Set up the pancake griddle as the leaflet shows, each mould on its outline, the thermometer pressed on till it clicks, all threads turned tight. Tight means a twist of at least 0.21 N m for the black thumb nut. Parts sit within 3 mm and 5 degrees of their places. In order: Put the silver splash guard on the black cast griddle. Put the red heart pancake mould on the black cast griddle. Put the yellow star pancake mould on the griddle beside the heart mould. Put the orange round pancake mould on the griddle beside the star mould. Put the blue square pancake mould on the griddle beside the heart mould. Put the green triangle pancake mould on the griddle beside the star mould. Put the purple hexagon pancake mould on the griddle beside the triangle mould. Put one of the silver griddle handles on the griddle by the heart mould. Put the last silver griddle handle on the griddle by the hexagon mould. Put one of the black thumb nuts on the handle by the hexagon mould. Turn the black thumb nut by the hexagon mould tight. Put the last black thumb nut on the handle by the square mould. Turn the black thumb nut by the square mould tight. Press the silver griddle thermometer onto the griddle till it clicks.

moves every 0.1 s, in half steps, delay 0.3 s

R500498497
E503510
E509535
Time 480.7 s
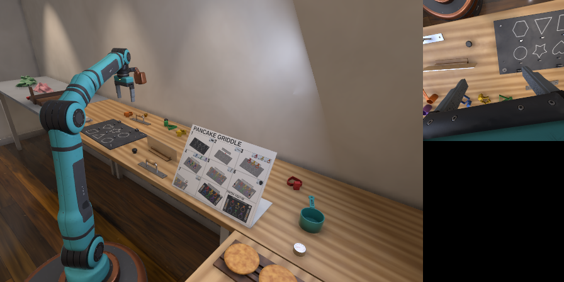C526 R381604593500600500418500558110

E517568
E524596
E527606
E524594
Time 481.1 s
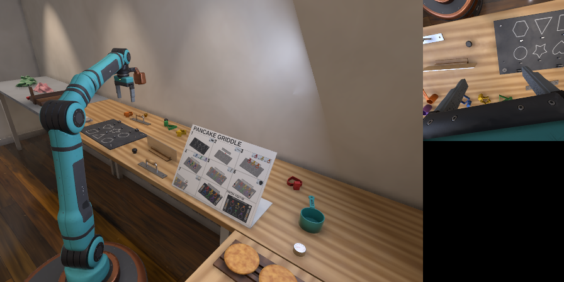C526 R381604593500600500418500558110

E516563
hold
hold
hold
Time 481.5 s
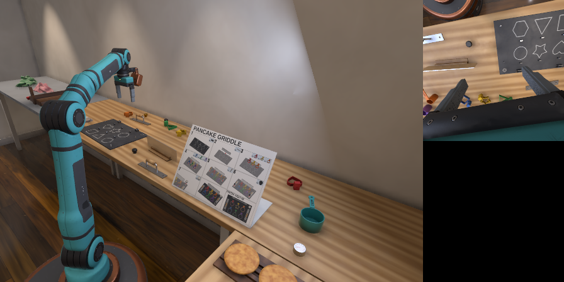C526 R381604593500600500418500558110

hold
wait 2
R521508485500500500460
R546522472500498500460
R578542465502492499460
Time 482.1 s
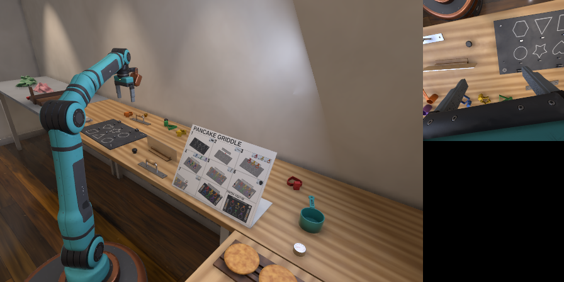C526 R381604593500600500418500558110

R596556469506482498460
R605568483509470496473
R605574496511460495500
R600576509510454494500
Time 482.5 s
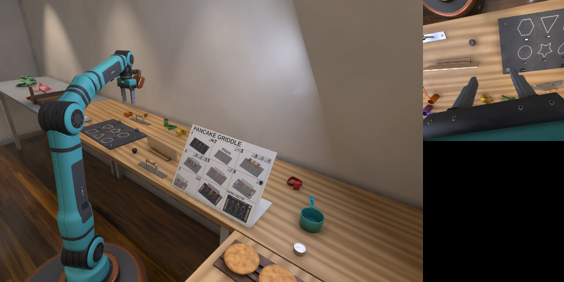C526 R389608590500600500417500556047

R594572513511452495500
R589570517513452495500
R587566515513452496500
R585562509514452496500
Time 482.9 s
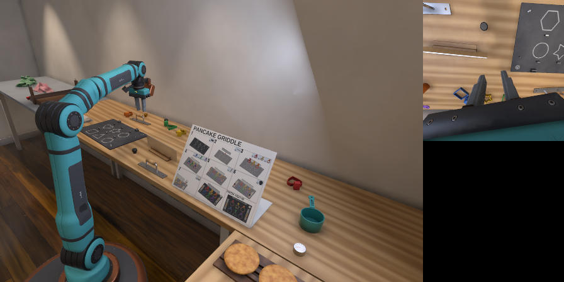C526 R406621590501600506407499535030

R581558499514454497500
R577554485512454499500
R575548473512454499500
R573542456512452500500
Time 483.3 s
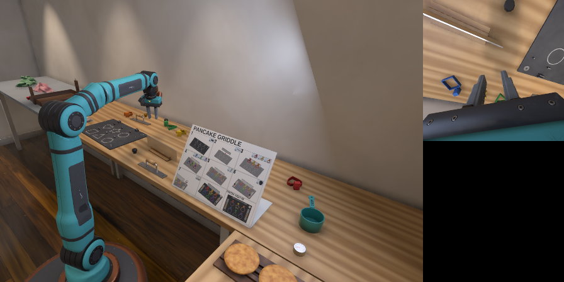C526 R421633592500599513400499508030

R570534440512452501500
R566526420510452502500
R561518402510454502500
R557508386508454502500
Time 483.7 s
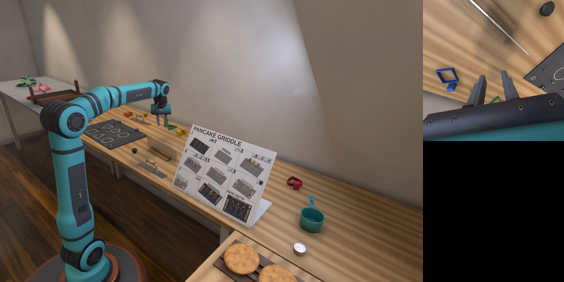C526 R434641587496598520402500480030

R552502374507456503500
R547498368505458503500
R545496367505460503500
R541496374502462504500
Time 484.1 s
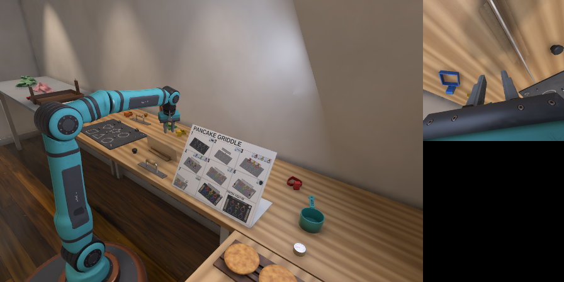C526 R444645571488597523411500454030

R533498390502466504500
R512506432500476503500
R493512472500486500500
R484510499
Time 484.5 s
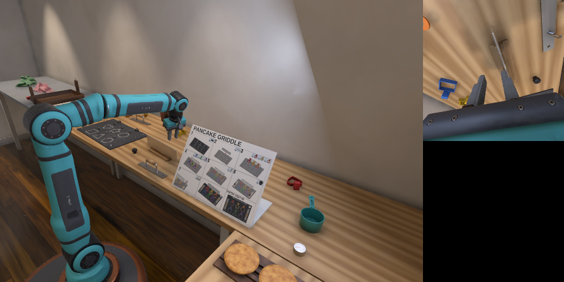C526 R452644549481595523424501435030

R489506503
hold
hold
hold
